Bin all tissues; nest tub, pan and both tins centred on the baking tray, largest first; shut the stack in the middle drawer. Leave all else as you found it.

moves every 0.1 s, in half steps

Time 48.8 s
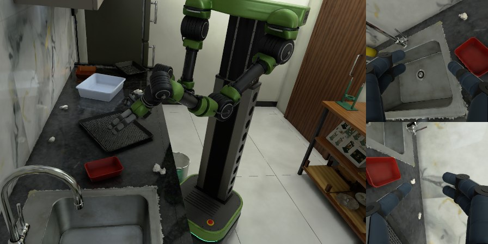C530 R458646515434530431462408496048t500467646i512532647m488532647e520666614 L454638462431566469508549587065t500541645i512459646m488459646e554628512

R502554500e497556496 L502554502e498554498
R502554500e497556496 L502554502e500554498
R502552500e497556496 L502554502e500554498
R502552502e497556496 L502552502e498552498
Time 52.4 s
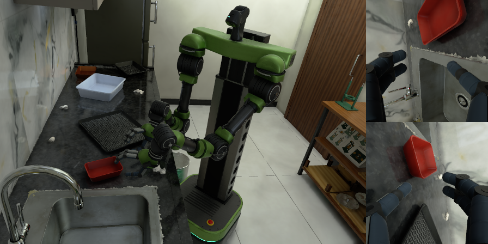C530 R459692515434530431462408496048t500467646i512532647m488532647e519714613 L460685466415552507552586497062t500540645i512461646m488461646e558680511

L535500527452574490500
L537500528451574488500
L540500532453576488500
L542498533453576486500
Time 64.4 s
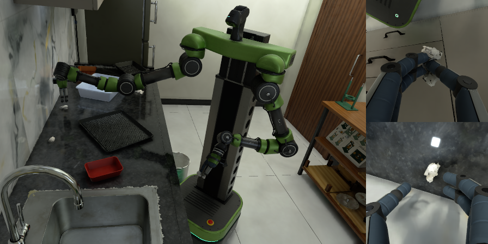C530 R340692622491598517546519413049t500466646i512532647m488532647e438656610 L555748543463593505487500401000t500507645i512495648m488495647e665699557

R500526500500492500500t500499500i500501500m500501500
R500554500500484500500
R500570500500482500500 L502500500
R500564502t500501500i500499500m500499500
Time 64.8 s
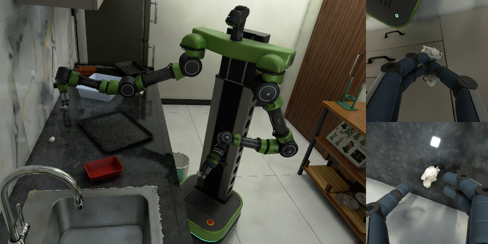C530 R339700622490598516552519417050t500466646i512533647m488533647e439659610 L555748543463593505487500401000t500507645i512495648m488495647e665699557

R500554502500494500500t500505499i500496499m500496499
R500546502t500504500i500496500m500496500
R500532502t500505500i500495500m500495500
Rt500505500i500495500m500495500
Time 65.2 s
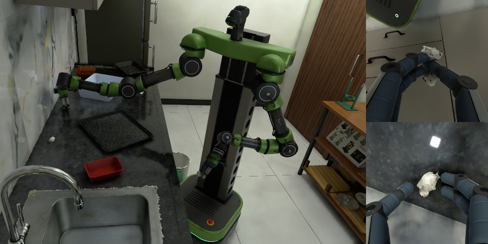C530 R339707622490598516554519418041t500471646i512529647m488529646e440661610 L555748543463593505487500401000t500507645i512495648m488495647e665699557

Rt500505500i500495500m500495500
Rt500505500i500495500m500495500
Rt500505500i500495500m500495500
Rt500505500i500495500m500496500
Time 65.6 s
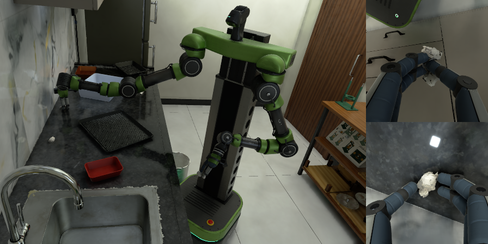C530 R339707622490598516554519418029t500477645i512523646m488523646e440661611 L556748543463593505487500401000t500507645i512495648m488495647e665699557

Rt500505500i500496500m500496500
Rt500505500i500496500m500496500
Rt500505500i500496500m500496500
Rt500505500i500496501m500496501
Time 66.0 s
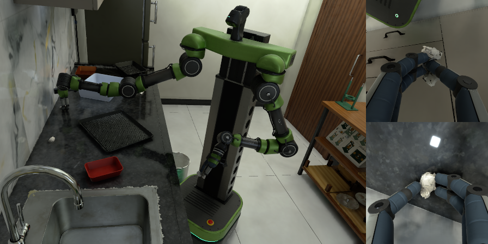C530 R339708622490598516554519418019t500483646i512519646m488519646e440661611 L555748543463593505487500401000t500507645i512495648m488495647e665699557

Rt500505500i500496501m500496501
Rt500505500i500496500m500496500
Rt500505500i500495500m500495500
Rt500505500i500494500m500495500
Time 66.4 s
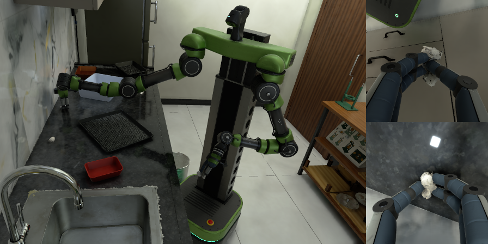C530 R339708622490598516554519418009t500488646i512515647m488514647e440661611 L555748543463593505487500401000t500507645i512495648m488495647e665699557

Rt500506500m500495500
Rt500506500i500494500m500494500
Rt500507500i500494500m500494500
Rt500507499i500494499m500494499
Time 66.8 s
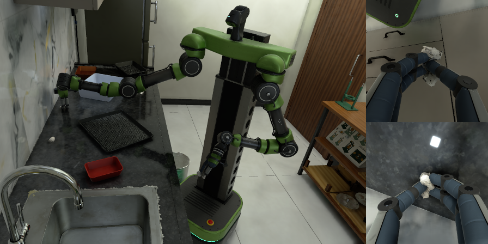C530 R339708622490598516554519418002t500492647i512511647m488510648e440661611 L555748543463593505487500401000t500507645i512495648m488495647e665699557

Rt500503498i500493499m500493499
Rt500502498i500492499m500492499
hold
Ri500492499m500493499
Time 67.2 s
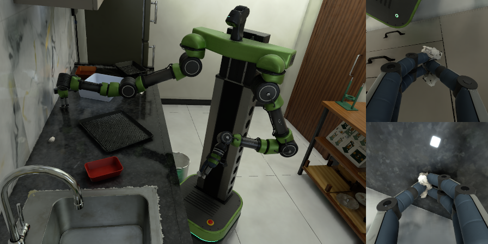C530 R339708622490598516554519418000t500491647i512508648m488506648e440661611 L555748543463593505487500401000t500507645i512495648m488495647e665699557

Rt500506498i500495498m500495498
Rt500511495i500492496m500492496
Rt500516493i500489494m500488494
R506492501t500516492i500488494
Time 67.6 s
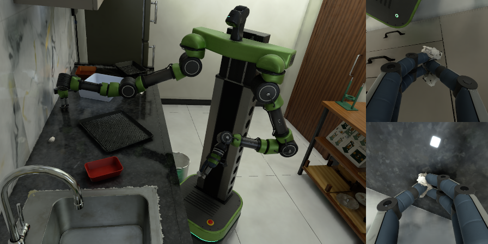C530 R339708623490598516554519418000t500492646i512506647m488505648e440661611 L555748543463593505487500401000t500507645i512495648m488495647e665699557

R519462505
R538428508t500515493
R562406510
R583402510
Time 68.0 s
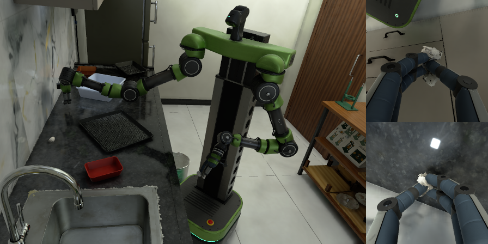C530 R345697624489598516554519418000t500493646i512506647m488505648e443666611 L555748543463593505487500401000t500507645i512495648m488495647e665699557

R595404512
R593412513
R569436511
R539464506
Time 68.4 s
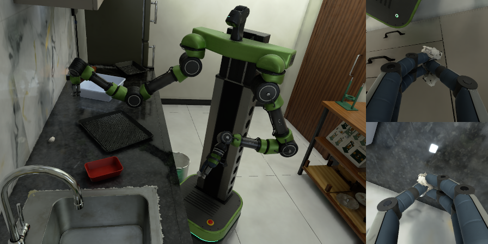C530 R358685625489598516554519418000t500493646i512506647m488505648e448675612 L556748543463593505487500401000t500507645i512495648m488495647e665699557

hold
hold
hold
hold
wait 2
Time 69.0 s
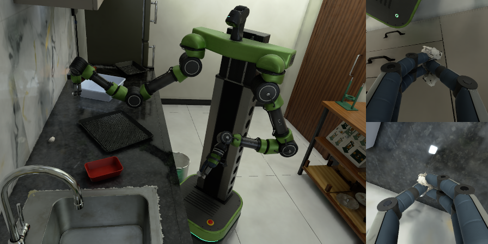C530 R359684625490598516554519418000t500493646i512506647m488505648e448675612 L555748543463593505487500401000t500507645i512495648m488495647e665699557

R502496500
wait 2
B500500499
B500500494
B499500487
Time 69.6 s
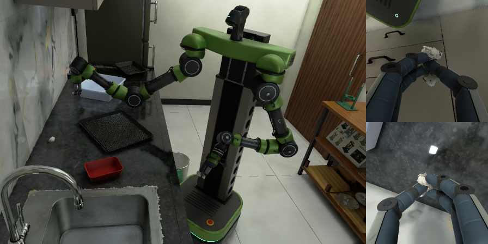C530 R359684627490598516553519417000t500493646i512506647m488505648e448675612 L555748543463593505486500401000t500507645i512495648m488495647e665699557

B499500479
B499500473
B498500466
B498500459
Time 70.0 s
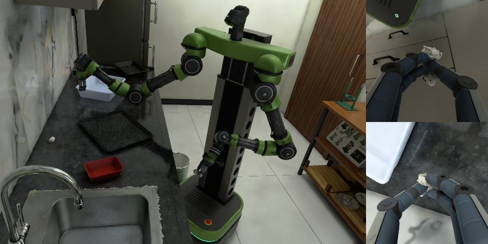C530 R362684646491598517546519413000t500493646i512506647m488505648e449675623 L550748546464593509478500403000t500507645i512495648m488495647e661699551

B497500453
B497501447
B497501441
B497501436
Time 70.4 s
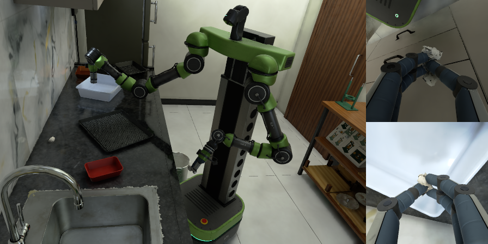C530 R372684681494598518531519407000t500493646i512506647m488505648e454675643 L542748552465593514463500407000t500507645i512495648m488495647e653699540

B497500431
B496500427
B496500422
B496501419
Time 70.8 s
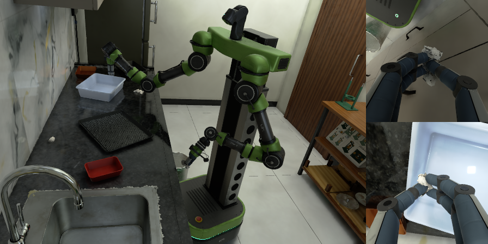C530 R394684725498598519511519402000t500493646i512506647m488505648e466675669 L532748563469593521444500417000t500507645i512495647m488495647e639699528

B496501417
B495501415
B495501413
B496501411
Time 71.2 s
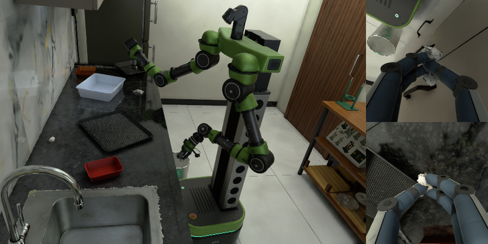C530 R430684768503598519487519403000t500493646i512506647m488505648e486675696 L525748577475593528425500434000t500507645i512495647m488495647e620699517

B496501411
B495500411
B495500411
B496501412
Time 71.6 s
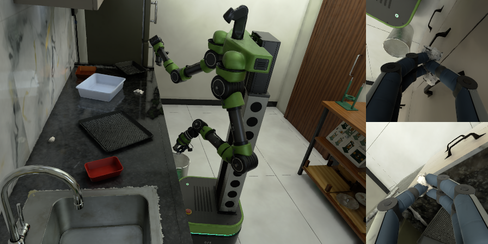C530 R478684802507598517462519409000t500493646i512506647m488504648e513675719 L521748593483593533411500455000t500507645i512495647m488495647e597699512

B496501414
B496501417
B496501420
B496501423
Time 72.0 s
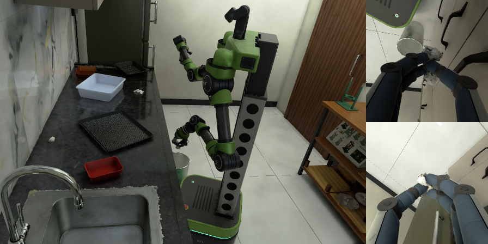C530 R528684822511598515442519421000t500493646i512506647m488504648e543675732 L520748609492593536403500477000t500507645i512495647m488495647e575699511

B496500427
B496500432
B497500436
B497501441
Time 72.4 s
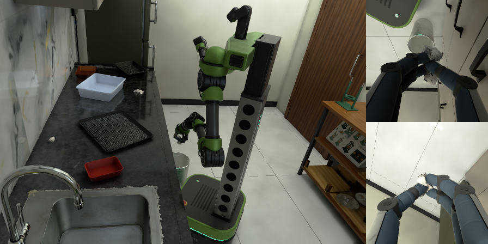C530 R572684829514598513428519433000t500493646i512506647m488504648e571675738 L523748622499593537400500496000t500507645i512496647m488495647e558699515

B497501447
B497500454
B498500460
B499500466
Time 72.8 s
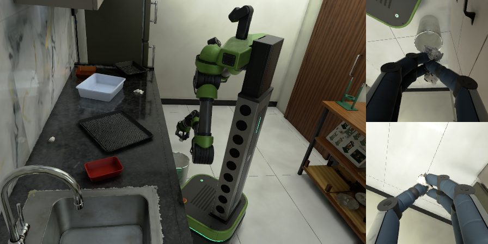C530 R602684829515598511420519443000t500493646i512506647m488504648e590675739 L527748629504593537400500509000t500507645i512496647m488495647e546699520

B499500473
B499500480
B499500487
hold
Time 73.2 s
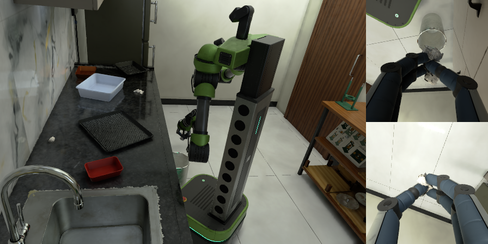C530 R614684828516598510417519447000t500493646i512506647m488504648e598675739 L528748632506593537401500514000t500507645i512496647m488495647e541699523

hold
hold
R477534461498492500500 L497528541t500477487i500520489m500520489
R452570423498484500500 L494558584t500480489i500518491m500518491
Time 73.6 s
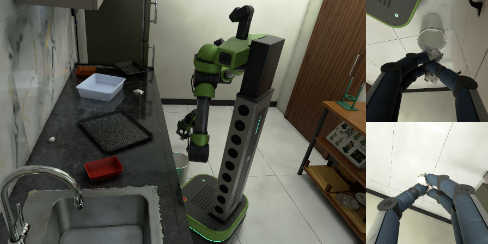C530 R612686826516598510418519446000t500493646i512506647m488504648e599676738 L528750635506593537401500514000t500507645i512496647m488494647e541699524

R433604392496478501500 L492584619t500482491i500516492m500516492
R427612382494476501500 L487594630t500484492i500515493m500514493
R425614381494476503500 L487596630t500485493i500514493
R425616381492474503500 L487598630t500486493m500513494
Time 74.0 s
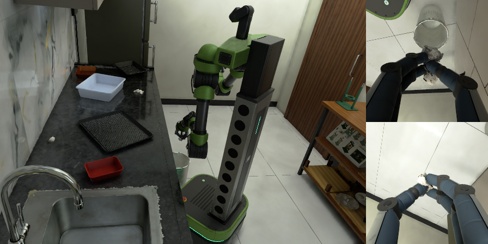C530 R600704808514599510426517435000t500493646i512506647m488504648e596693720 L526766656506593537401500514000t500507645i512495648m488494647e543709544

R425616381492474503500 L489596630t500486494i500513494
R425618383492474503500 L494594633m500512494
R426618385494474503500 L498592634t500487494i500512494
R426618385494474503500 L502592633
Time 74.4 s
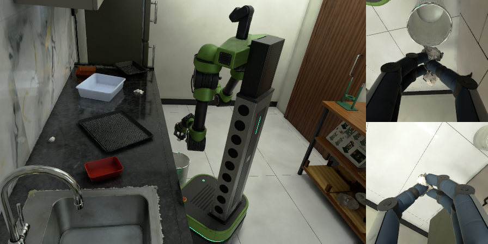C530 R587724789511599508436513424000t500493646i512506647m488504648e595706700 L526781678506593537401500514000t500508646i512495648m488494647e542714567

R426618385494474503500 L506596631m500512495
R426618385492474503500 L508602622
R428614388492476503500 L511610600
R429608394494478503500 L510618573
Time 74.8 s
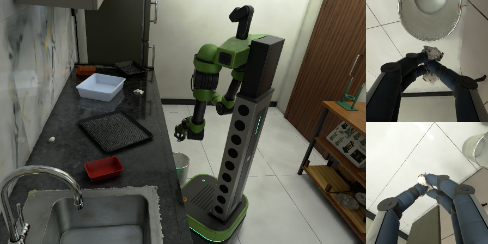C530 R575743771509599506447510415000t500493646i512506647m488505648e599712681 L527798697506593537401500514000t500508646i512495648m488494648e542712592

R429606394495478505500 L509596541500502500500t500487494
R427606391495478505500 L505558519
R442586410495482505500
R466552443
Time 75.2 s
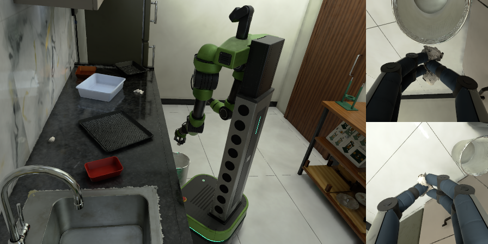C530 R564759756507600504457507410000t500493646i512506647m488505648e603714669 L528808702506593537401500515000t500508646i512495648m488494648e542709606

hold
hold
hold
hold
hold
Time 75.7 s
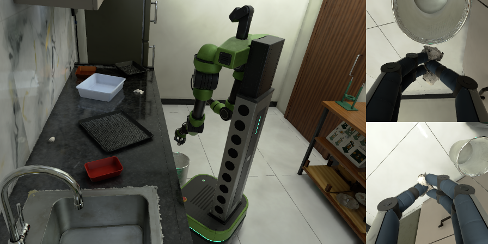C530 R563761754506600504458506409000t500493646i512506647m488505648e604714667 L528808702506593537401500515000t500508646i512495648m488494648e542708606

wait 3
Lt500488494i500510495m500510495
Lt500499498i500499498m500499498
Lt500516500i500482499m500483499
Lt500524500i500476499m500480499
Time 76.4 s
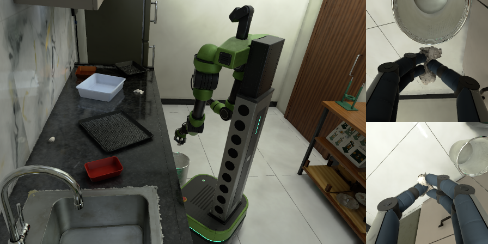C530 R563761754506600504458506409000t500493646i512506647m488505648e604714667 L528808701506593537401500515005t500512645i512491647m488489647e542708606

Lt500524500i500477500m500477500
Lt500513500i500485500m500485500
Lm500492500
Lm500498500
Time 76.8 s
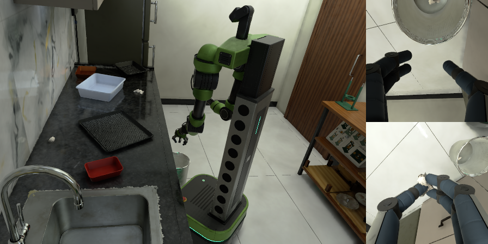C530 R563761754506600504458506409000t500493646i512506647m488505648e604714667 L528808701506593537401500515049t500534646i512468647m488467647e542708606

L499484496499498504500t500505500i500494500m500495500
L496436489496494515500
L492382479494488525500
L486342468491484532500
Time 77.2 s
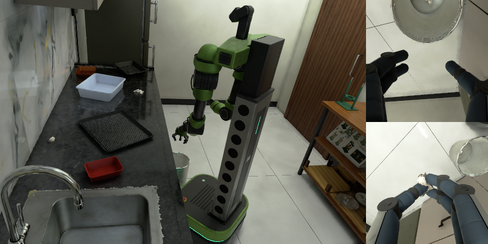C530 R563761754506600504458506409000t500493646i512506647m488505648e604714667 L527801700499593536401494513058t500538646i512463647m488463647e543710601

L481326459490482534500
L476324453489480532500
R494506491500498500500 L469324450489480530500
R473538460500494502500 L463326447489478528500
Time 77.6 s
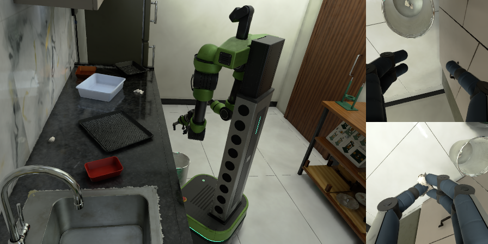C530 R563761754506600504458506409000t500493646i512506647m488505648e604714667 L523773694479593530403477504059t500539646i512463647m488463647e544712592

R451574423501488504500 L458328446488478524500
R436604397499484504500 L452330443488476522500
R430618386499482504500 L446332442487476520500
R428620384497482505500 L441334439487474518500
